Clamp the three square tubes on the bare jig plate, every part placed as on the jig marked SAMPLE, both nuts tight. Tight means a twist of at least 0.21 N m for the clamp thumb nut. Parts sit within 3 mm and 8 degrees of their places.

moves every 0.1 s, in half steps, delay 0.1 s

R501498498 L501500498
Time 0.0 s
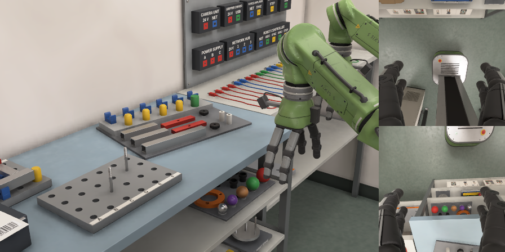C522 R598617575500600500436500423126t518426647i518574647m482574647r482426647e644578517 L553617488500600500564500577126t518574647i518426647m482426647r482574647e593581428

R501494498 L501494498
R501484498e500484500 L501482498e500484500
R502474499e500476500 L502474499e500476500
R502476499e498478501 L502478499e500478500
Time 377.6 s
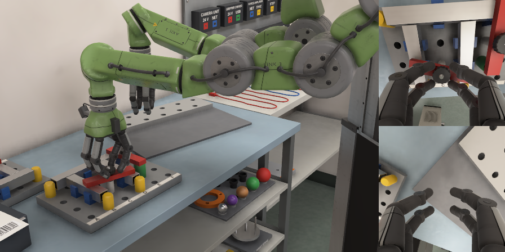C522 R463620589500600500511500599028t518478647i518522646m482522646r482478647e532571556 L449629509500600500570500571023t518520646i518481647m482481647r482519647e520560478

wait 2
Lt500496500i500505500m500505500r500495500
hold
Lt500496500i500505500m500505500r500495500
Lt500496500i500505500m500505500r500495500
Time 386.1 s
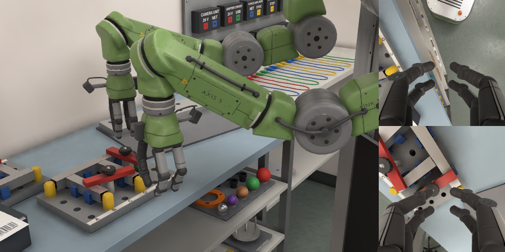C522 R454618537500600501466499594028t518478647i518522646m482522646r482478647e529571542 L486614458499600501545501411024t518520646i518480646m482480646r482520646e560578451

R486504409498476501500 L537510453498528499500
R486508411498478501500 L528514465498520499500
R487516421498480501500 L516510481499510498500
R490522434498484501500 L507504494499504498500
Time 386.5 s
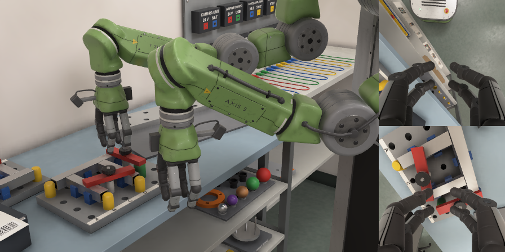C522 R451620517501600501450500587028t518478647i518522646m482522646r482478647e523571536 L493616448499600501528501404024t518520646i518480646m482480646r482520646e566579450

R495530458499488502500
R499532482 L502498501
R501520498
R502506501
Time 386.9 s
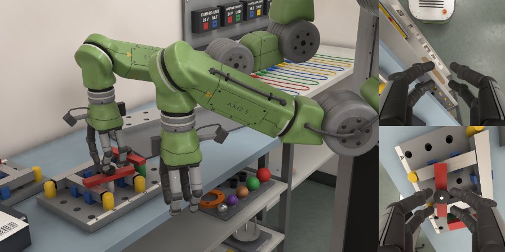C522 R449626509501600501444500583028t518478647i518522646m482522646r482478647e521573534 L493616448500600500527500404024t518520646i518480646m482480646r482520646e566578450

hold
hold
R502504499t500498500i500502500m500502500r500499500
R502512499
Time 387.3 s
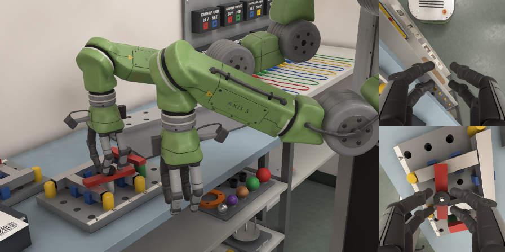C522 R449626509500600500444500583028t518478647i518522646m482522646r482478647e522574534 L493616448500600500527500404024t518520646i518480646m482480646r482520646e566578450

R502516501
R502518501r500499500
R502518501
R502516499
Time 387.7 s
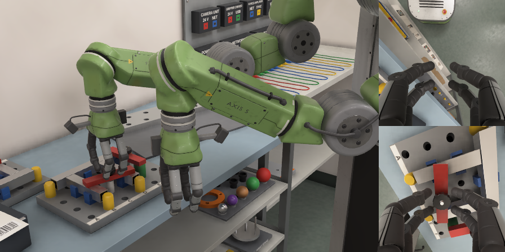C522 R449630509500600500444500583031t518476647i518524646m482524647r482477647e522575534 L493616448500600500527500404024t518520646i518480646m482480646r482520646e566578450

R502510499
R502506499
hold
hold
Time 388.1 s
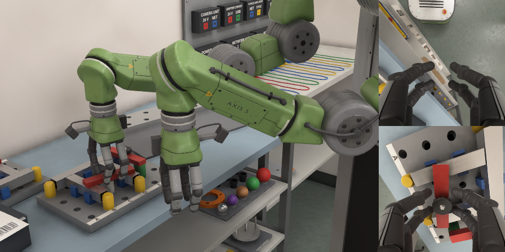C522 R449633509500600500444500583031t518476647i518524646m482524647r482476647e522576534 L493616448500600500527500404024t518520646i518480646m482480646r482520646e566578450

hold
Rt500505500i500495500m500495500r500505500
hold
Rt500505500m500495500r500505500
Rt500501500i500499500m500499500r500501500
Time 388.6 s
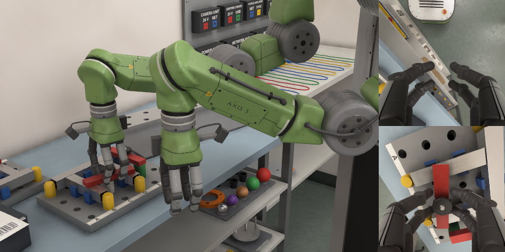C522 R449633509500600500444500583024t518480647i518520646m482520647r482480647e522576534 L493616448500600500527500404024t518520646i518480646m482480646r482520646e566578450

Rt500510496i500486495m500486495r500514495
Rt500521490i500471486m500471486r500529486
Rt500529484i500461476m500461476r500539476
Rt500527486i500463478m500463478r500537478
R502496501500494500500
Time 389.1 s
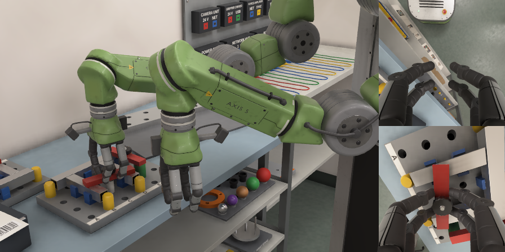C522 R449633509500600500444500583017t518484645i518517645m482517645r482484645e522576534 L493616448500600500527500404024t518520646i518480646m482480646r482520646e566578450

R502496501500482500500t500528485i500461477m500462477r500538477
R500496500500474500500r500539476
R502496499500472500500
R502496499500474500500
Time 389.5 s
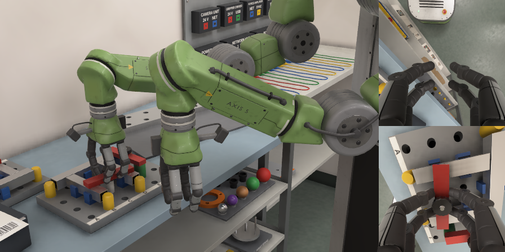C522 R449633509500600500431500573017t518484645i518517645m482517645r482484645e522576534 L493616448500600500527500404024t518520646i518480646m482480646r482520646e566578450

R502496501500476500500
R502496501500484500500
R502496501500492500500
Rr500538477
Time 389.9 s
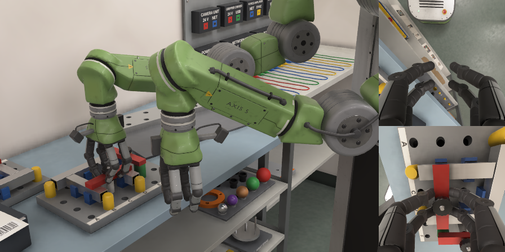C522 R449633509500600500423500564017t518484645i518517645m482517645r482484645e522575534 L493616448500600500527500404024t518520646i518480646m482480646r482520646e566578450

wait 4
R502494501
hold
hold
Rt500521490i500470485m500470485r500530485
Rt500507497i500489496m500489496r500511496
Rt500499500i500501500m500501500r500499500
Rt500499500
Rt500499500i500501500m500501500r500499500
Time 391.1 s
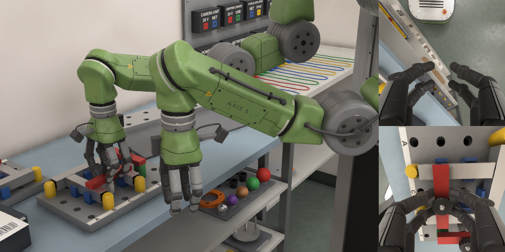C522 R449633509500600501423500564021t518482646i518519646m482519646r482482646e522575534 L493616448500600500527500404024t518520646i518480646m482480646r482520646e566578450

Rt500499500i500501500m500501500
hold
R502492499r500500499
R502484501
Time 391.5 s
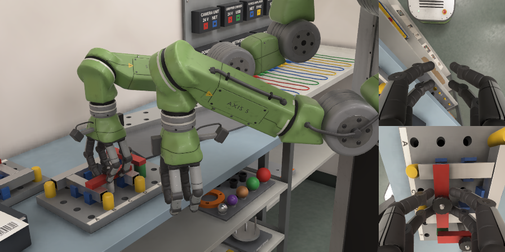C522 R449632509500600501423500564024t518480646i518520646m482520646r482481646e522575534 L493616448500600500527500404024t518520646i518480646m482480646r482520646e566578450

R502480501
R502482501t500499500i500501500r500498501
R502488499t500498500m500501500r500497501
Ri500502500m500502500
